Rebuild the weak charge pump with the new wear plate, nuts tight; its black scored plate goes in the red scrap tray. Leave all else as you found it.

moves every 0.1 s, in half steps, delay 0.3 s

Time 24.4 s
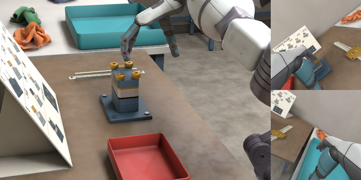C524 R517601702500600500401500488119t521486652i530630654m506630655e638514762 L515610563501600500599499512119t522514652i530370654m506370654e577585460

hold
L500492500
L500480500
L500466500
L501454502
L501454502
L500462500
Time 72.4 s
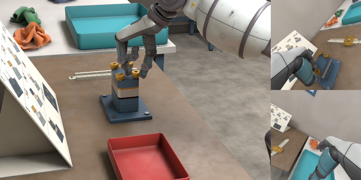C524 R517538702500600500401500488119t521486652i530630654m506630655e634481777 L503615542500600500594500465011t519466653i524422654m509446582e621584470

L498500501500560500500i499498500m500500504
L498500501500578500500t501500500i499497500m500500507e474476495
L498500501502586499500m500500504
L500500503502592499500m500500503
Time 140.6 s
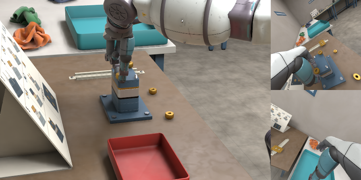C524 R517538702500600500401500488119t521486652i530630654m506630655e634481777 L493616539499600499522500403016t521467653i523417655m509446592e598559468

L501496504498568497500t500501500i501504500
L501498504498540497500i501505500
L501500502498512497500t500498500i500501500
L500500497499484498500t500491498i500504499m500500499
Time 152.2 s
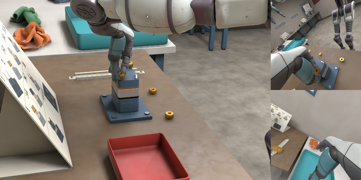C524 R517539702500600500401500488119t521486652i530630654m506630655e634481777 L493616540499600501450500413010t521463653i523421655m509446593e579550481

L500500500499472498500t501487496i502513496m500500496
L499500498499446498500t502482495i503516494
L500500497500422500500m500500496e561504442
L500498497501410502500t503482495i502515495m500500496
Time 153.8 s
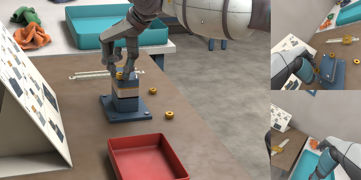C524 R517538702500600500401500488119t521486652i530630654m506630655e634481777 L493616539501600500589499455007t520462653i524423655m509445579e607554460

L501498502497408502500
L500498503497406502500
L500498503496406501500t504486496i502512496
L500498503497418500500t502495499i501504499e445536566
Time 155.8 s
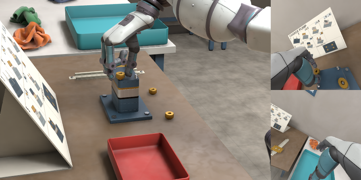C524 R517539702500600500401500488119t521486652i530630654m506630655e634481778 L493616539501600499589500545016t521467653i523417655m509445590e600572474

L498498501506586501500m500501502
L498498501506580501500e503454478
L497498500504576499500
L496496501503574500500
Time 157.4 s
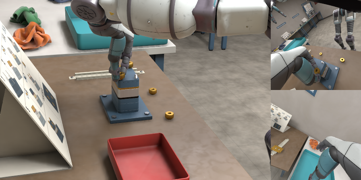C524 R517539702500600500401500488119t521486652i530630654m506630655e634481777 L493616540499600501451501413010t522464653i524421655m509446593e580556482

L500498497499474498500t501484496i502515495
L500498497499448498500m500500496
L499498498500424500500t502485496i502514496m500500496
L499498496501410502500t503485496m500500496e575508434
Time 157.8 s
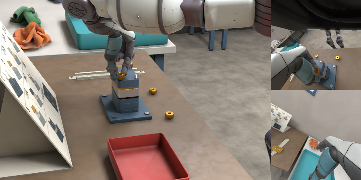C524 R517539702500600500401500488119t521486652i530630654m506630655e634481777 L493616540500600500448500415007t521463653i524423654m509447590e578555483

L499498496502406503500t504485496m500500496
L500498497502406503500m500500496
L500498497502410503500e574494442
L500498497502414503500m500500496
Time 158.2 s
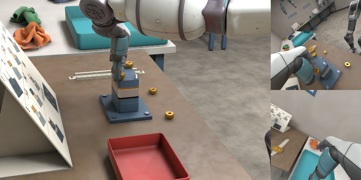C524 R517538702500600499401500488119t521486652i530630654m506630655e634481778 L492616540501600499504499400006t520462653i524423654m509446585e591557472

L502498499502418503500
L503498500502422503500e547514476
L503498500502422503500m500498499e543550497
L503498500500420503500e539582518
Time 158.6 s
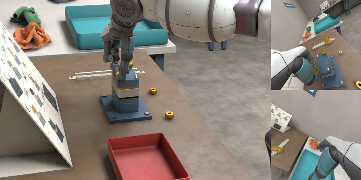C524 R517538702500600499401500488119t521486652i530630654m506630655e634481778 L492616539501600499561499421006t520462653i524423654m509446580e604555462

L501498502500414503500e530598535
L502498499500408503500
L503498500498406501500
L501498502497406502500
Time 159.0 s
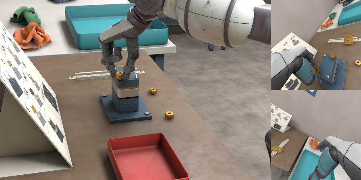C524 R517538702500600500401500488119t521486652i530630654m506630655e634481778 L493616539501600500594499466007t520462653i524424654m509444579e611569465

L501498502497404502500
L501498502496404501500t505485496m500500499e446540567
L500498503497412500500t503492498i501507498
L500498503497430500500t499500500i500499500m500500501
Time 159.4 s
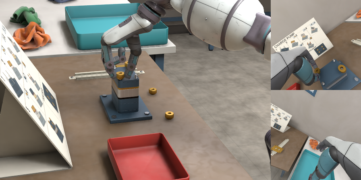C524 R517538702500600500401500488119t521486652i530630654m506630655e634481777 L493616539500600502595499531007t520462653i524424654m509444579e608581474

L500498503497454500500m500500501e463514544
L498498501496478498500t501500500i500499500
Lt502500500i500499500
L500500500497498500500t502501500i500499500
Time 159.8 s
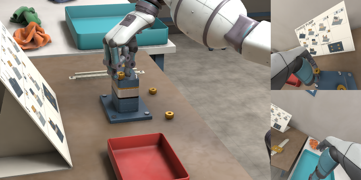C524 R517539702500600500401500488119t521486652i530630654m506630655e634481777 L494616539500600502570499571010t519464653i524423654m509444579e601586484

Lt501503500i499497500
Lt501503500
Li500498500
L498500501500514500500t501500500i500498500m500502504
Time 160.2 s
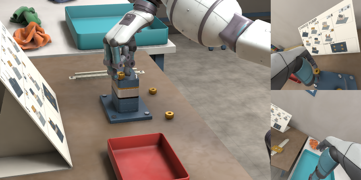C524 R517538702500600500401500488119t521486652i530630654m506630655e634481777 L494615539500600500566500575013t520466653i524421655m509444579e598586487

L497500500500536500500m500502509
L498500497500562500500m500501509
L499498498502584499500t501500500i500499500m500500506e550458428
L499498498503598500500m500499504
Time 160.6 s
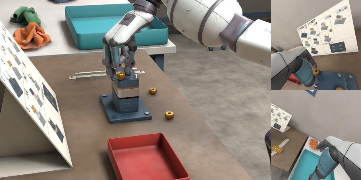C524 R517539702500600500401500488119t521486652i530630654m506630655e634481777 L493616539500600499574500568015t520467653i523418655m509446584e600585484

L499498498503604500500
L500502500503600500500m500499503
L498498501506594501500
L497498502506588501500e504450466
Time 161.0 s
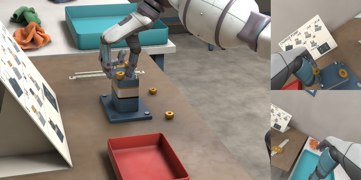C524 R517538702500600500401500488119t521486652i530630654m506630655e634481778 L493616539501600498600499509015t521467653i523417655m509446591e609576471

L497496500506584501500
L497498500504580499500e479464493
L497498500504580499500
L497498502502582499500
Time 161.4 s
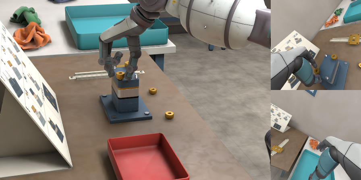C524 R517539702500600500401500488119t521486652i530630654m506630655e634481777 L493616539500600498585499448016t521467653i523417655m509445593e610566464

L501502504502584499500
L499500506502590499500
L500500503500598497500t500499500
L499500506500602497500t500495500i500504500
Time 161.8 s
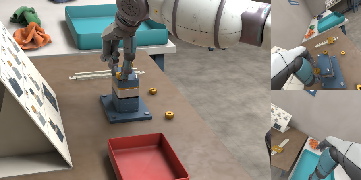C524 R517539702500600500401500488119t521486652i530630654m506630655e634481777 L493616539499600499543499410016t521467653i523417655m509445593e602564467

L499498506500600497500
L501498504499588496500t500496500i500504500e421476561
L501498504498568497500t500499500i500504500
L501498502498540497500t500501500i500502500
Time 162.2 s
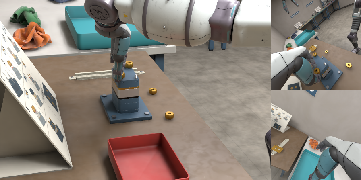C524 R517538702500600500401500488119t521486652i530630654m506630655e634481777 L493616540498600501475500403011t521464653i523420655m509445593e587563479

L501498502499512498500t501494499i501505499m500500499
L502500499499484498500t501487497i502510497m500501496
L500500500499462498500t501483495i502515495
L499500498500438500500m500500496
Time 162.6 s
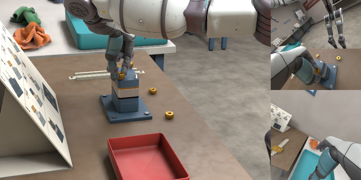C524 R517539702500600500401500488119t521486652i530630654m506630655e634481777 L493615540500600501446500416010t521464653i523422655m509445593e579560486

L500500497500418500500t503484495i502515495m500500496e569514442
L500498497501408502500m500500496
L500498497501406502500t504484496m500500496
L500498497502408503500m500500496
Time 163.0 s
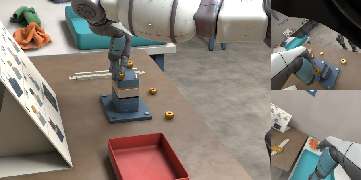C524 R517539702500600500401500488119t521486652i530630654m506630655e634481778 L492616540500600499476500403007t520462653i524423654m509446588e584562482

L500498497502410503500
L502498499501416504500m500500496
L502498499501420504500
L502498499501422504500
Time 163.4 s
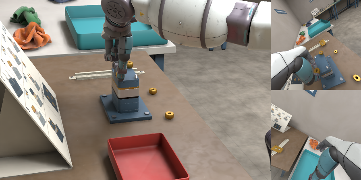C524 R517538702500600499401500488119t521486652i530630654m506630655e634481778 L492616539501600499547499412007t520462653i524423654m509446582e602564468

L502498499502422503500i502514496m500499499
L502498499500420503500
L500500500500416503500
L501498502500414503500
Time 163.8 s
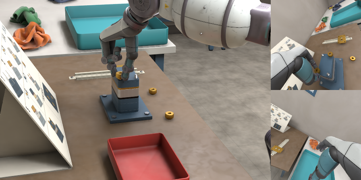C524 R517538702500600500401500488119t521486652i530630654m506630655e634481778 L493615539501600500587499450007t520462653i524423654m509445579e610565463

L501498502498410501500
L501500502498408501500
L501500502498406501500
L501498502496408501500
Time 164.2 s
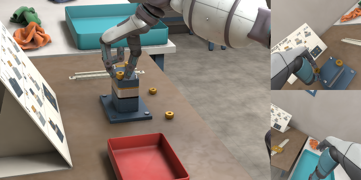C524 R517538702500600500401500488119t521486652i530630654m506630655e634481777 L493615539501600501600499508007t521462653i524423654m509445579e609573468

L500498503494422499500
L500500503496442498500
L498498501497466500500t504483495
hold
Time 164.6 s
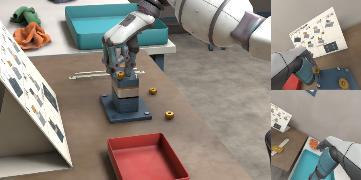C524 R517538702500600500401500488119t521486652i530630654m506630655e634481777 L494615539500600501576499565007t520462653i524423654m509445579e601582481

L497494500
L499494498
hold
hold
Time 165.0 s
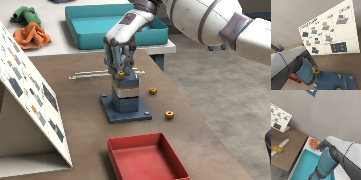C524 R517538702500600500401500488119t521486652i530630654m506630655e634481777 L494615539500600501566500575007t520462653i524423654m509445579e598585485

hold
hold
L498492501
L498486501e492488496
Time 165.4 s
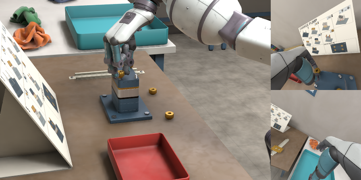C524 R517538702500600500401500488119t521486652i530630654m506630655e634481777 L494614539500600500566500575007t521462653i524423654m509445579e598584485

L500474500
L506468501500502500500
L523470510500516500500
L542478515499530498500
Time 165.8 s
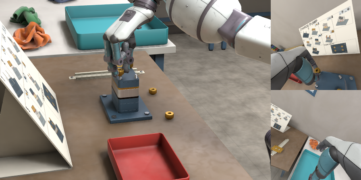C524 R517538702500600500401500488119t521486652i530630654m506630655e634481777 L494613539500600500566500575007t521462653i524423655m509445579e597583485

L563488522499538498500
L574494526502540499500
L582502530502540499500e561488448
L583510529502540499500
